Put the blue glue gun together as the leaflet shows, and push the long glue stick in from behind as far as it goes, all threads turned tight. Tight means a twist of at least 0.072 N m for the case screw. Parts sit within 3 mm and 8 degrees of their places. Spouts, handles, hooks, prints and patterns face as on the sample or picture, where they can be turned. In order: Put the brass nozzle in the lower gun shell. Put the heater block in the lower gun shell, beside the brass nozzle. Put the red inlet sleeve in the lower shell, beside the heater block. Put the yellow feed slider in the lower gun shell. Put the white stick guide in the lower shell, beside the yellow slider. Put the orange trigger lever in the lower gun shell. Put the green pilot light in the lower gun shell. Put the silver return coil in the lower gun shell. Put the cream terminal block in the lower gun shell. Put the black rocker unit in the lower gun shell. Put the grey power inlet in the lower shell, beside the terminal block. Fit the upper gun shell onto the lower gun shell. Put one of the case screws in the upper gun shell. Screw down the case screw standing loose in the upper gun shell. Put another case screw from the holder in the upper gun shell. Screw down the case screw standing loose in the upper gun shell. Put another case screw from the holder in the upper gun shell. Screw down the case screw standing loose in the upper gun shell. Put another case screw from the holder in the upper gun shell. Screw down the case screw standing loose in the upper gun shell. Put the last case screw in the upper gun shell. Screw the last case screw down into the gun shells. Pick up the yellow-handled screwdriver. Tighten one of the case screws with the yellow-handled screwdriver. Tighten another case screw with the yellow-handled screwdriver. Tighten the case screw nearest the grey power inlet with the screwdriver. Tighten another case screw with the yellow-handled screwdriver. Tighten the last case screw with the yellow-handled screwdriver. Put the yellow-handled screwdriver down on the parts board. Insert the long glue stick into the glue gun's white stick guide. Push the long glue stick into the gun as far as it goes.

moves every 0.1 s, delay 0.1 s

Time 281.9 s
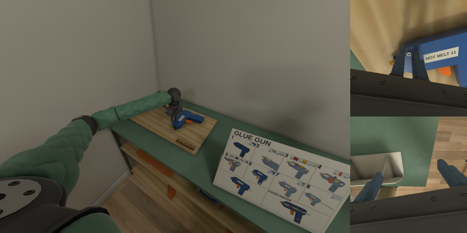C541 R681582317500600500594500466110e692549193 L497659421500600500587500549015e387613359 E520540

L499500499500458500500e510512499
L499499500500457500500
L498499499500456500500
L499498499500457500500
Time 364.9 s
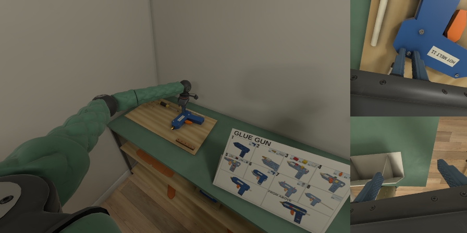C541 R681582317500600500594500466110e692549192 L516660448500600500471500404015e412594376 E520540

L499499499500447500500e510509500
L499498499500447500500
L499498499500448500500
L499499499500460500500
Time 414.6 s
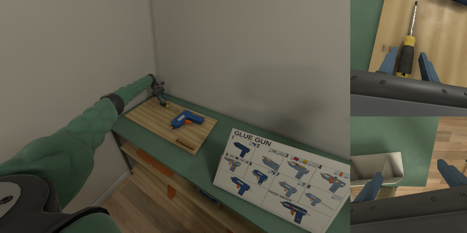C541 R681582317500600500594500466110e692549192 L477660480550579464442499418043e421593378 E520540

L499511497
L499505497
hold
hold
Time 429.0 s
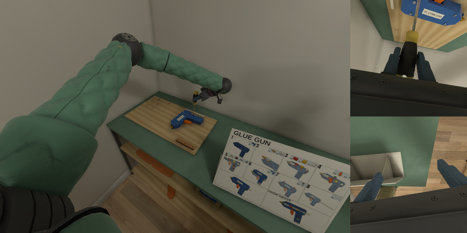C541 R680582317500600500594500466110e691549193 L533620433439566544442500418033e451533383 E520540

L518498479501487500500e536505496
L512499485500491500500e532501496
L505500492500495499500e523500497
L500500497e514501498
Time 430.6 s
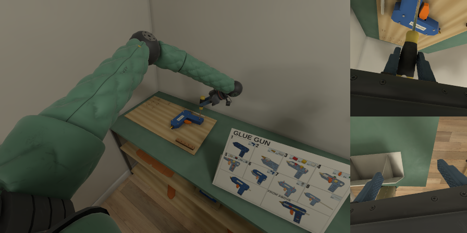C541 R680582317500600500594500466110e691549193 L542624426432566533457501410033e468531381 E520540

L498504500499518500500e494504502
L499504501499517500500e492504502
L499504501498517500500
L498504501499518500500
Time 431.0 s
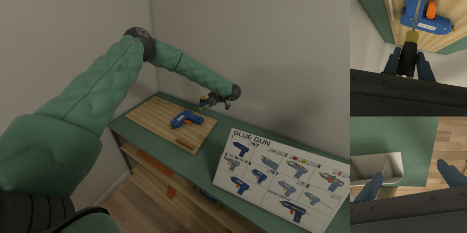C540 R680582318500600500594500466110e692549194 L542624427442565549436501423033e464528381 E520540

L498504500499519499500
L498503500499518500500
L498503500499517500500
L498503500498515500500
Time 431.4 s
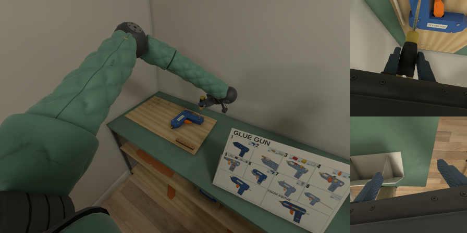C540 R680582318500600500594500466110e692549194 L543624427457565563418502442033e457524382 E520540

L498503499498510500500
hold
hold
L499503499499501501500
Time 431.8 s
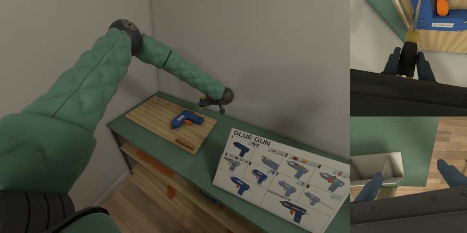C540 R680582318500600500594500466110e692549194 L543624427464566567413502451033e453523381 E520540

L498503499499500501500
L497501499499497500500
L497499499499494500500e512505500
L497495499499495500500
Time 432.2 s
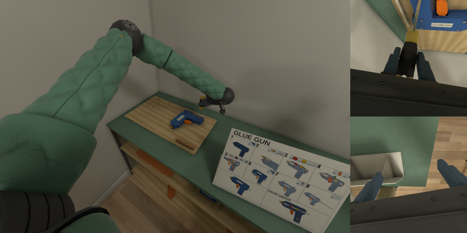C540 R680582318500600500594500466110e691549193 L542624427462566565414502449033e454523381 E520540

L498491499
L496489501
L495491501
L496494501
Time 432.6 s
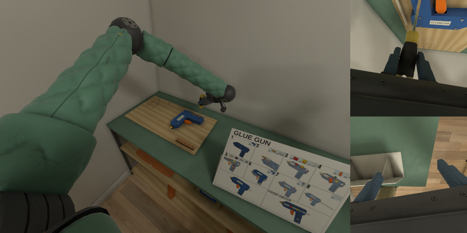C541 R680582317500600500594500466110e691549193 L542621427460566564416501446033e454521380 E520540

hold
L499499500
hold
L497499499500499500500
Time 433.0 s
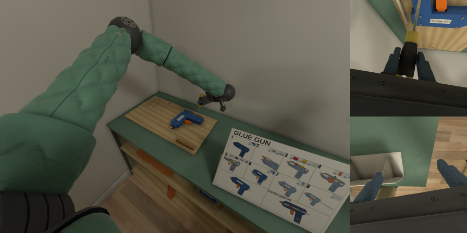C541 R680582317500600500594500466110e691549193 L541621427460566564416501446033e453521380 E520540

L489498497500496500500
L479498494500492500500
L469497492501488500500
L461497490501485500500e488505502
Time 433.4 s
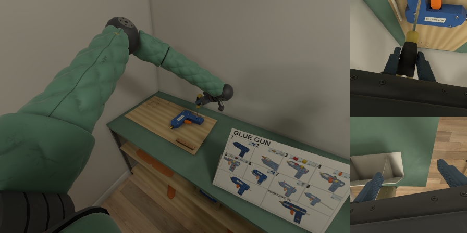C541 R680582317500600500594500466110e691549193 L536621426455566560420501440033e451521381 E520540

L457498490500484500500e485505502
L458498489500484500500e484506502
L458498489500483500500e483505501
L458498489500483500500
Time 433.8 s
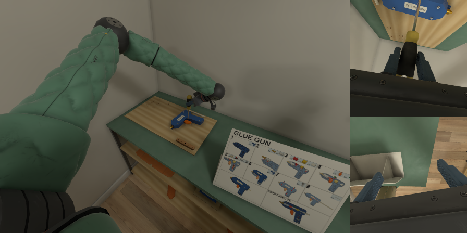C541 R680582317500600500594500466110e692549193 L519620421443566549436502423033e441521381 E520540

L460498490500484500500
L464498491500486500500
L475500493500490500500
L487502496500495500500
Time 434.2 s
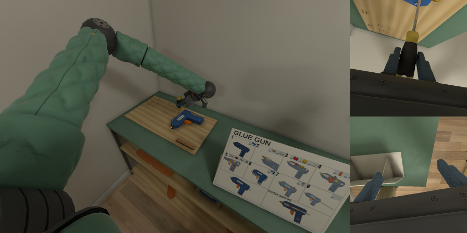C541 R680582317500600500594500466110e692549193 L503620418434566535455502411033e430522380 E520540

L495501498500498501500
L498499499
hold
hold
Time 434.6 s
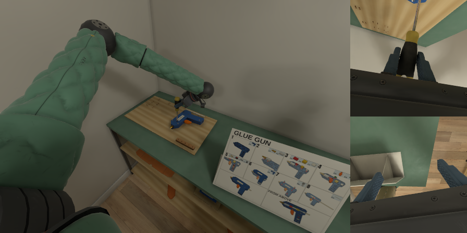C541 R681582317500600500594500466110e692549193 L501621417432565533458502409033e429523381 E520540

L499500499500493499500
L500501498500486499500e516510504
L501502498500483500500
L502501498501482500500
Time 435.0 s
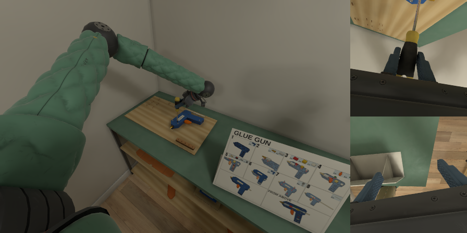C541 R681582317500600500594500466110e692549193 L502621417429566524470502405033e430524381 E520540

L502503498501484500500
L501503498500488500500
L499504499500497500500
L498504499500505500500
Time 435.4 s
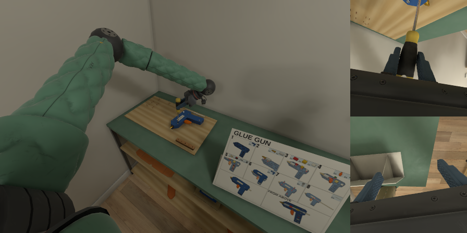C541 R680582317500600500594500466110e691549193 L503623416425566509490502401033e433529382 E520540

L498504500500512500500
L498504500500517500500
L499503500500519500500e502495499
L499503501499519500500
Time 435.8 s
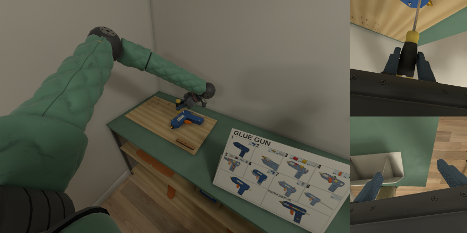C540 R681582317500600500594500466110e692549193 L503624417428565524471503404033e433528383 E520540

L499503501498518499500
L498503501499519499500
L498503500499519499500e495494498
L498503500499519500500
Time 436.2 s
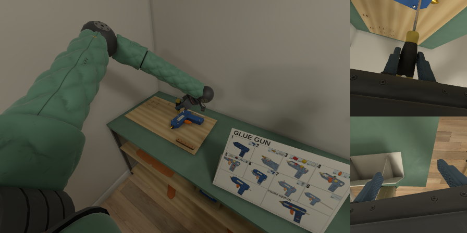C540 R681582318500600500594500466110e692549194 L503624417437565542446503416033e430524381 E520540

L498503500499519500500
L499503500499519500500
L499503500498518500500e484507500
L498503500498516500500e480516501
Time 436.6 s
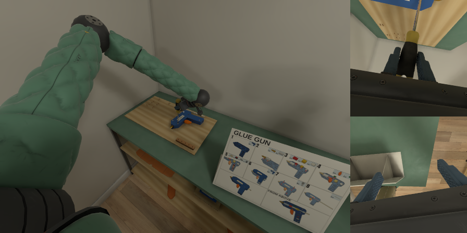C540 R681582318500600500594500466110e692549194 L503624418450565558426503433033e425520380 E520540

L498503500499510500500
hold
L499503499499502500500
hold
